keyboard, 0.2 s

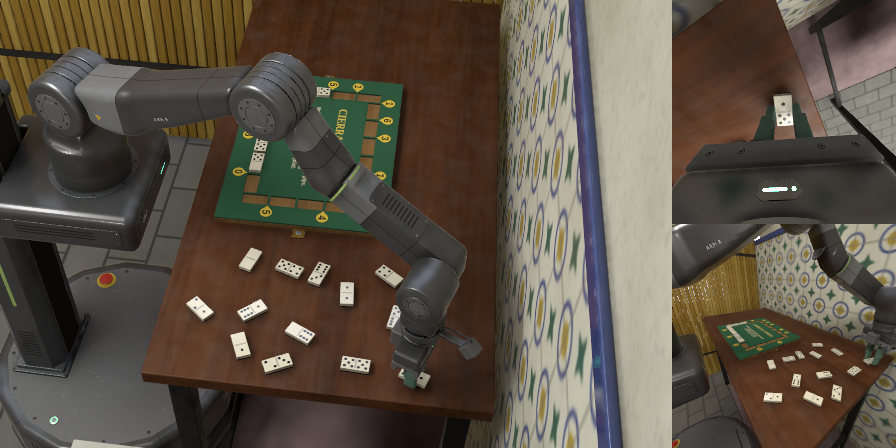R 151 1350 857, 0 100 0, -47 0 -88, 23. Base. Camera 1373, 1 75 66, 100 -1 0

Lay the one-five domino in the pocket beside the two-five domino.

> a1 r22 w7 x8
